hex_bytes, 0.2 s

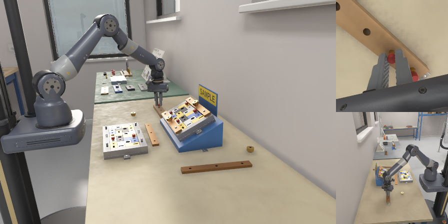R -66 414 1374, 1 100 1, -96 0 27, 12. Base. Camera 457, -1 32 95, 100 3 0

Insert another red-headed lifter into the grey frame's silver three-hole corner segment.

8077F976C800800800FF8800800800
